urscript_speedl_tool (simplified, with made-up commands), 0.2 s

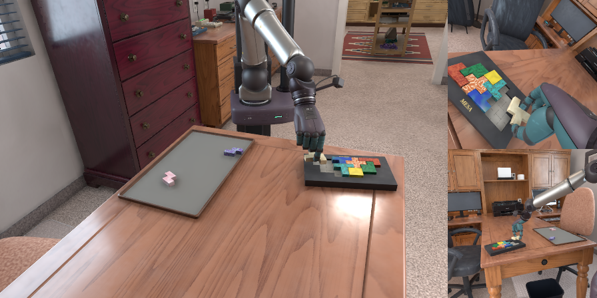R 223 489 799, 2 100 2, 7 1 -100, 19, tips 15 22 124, 15 67 125, 7 45 63, -10 43 56, -22 41 51. Camera 550, -3 50 87, 100 6 0

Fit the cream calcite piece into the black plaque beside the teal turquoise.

speedl(in_tool([0.096, 0.051, 0.021, -0.04, 0.01, 0.53]), a=5)
rq_move(244)
set_thumb([0.000, 0.000, 0.000])
set_index([0.000, 0.000, 0.000])
set_middle([0.000, 0.000, 0.000])
set_ring([0.000, 0.000, 0.000])
set_little([0.000, 0.000, 0.000])
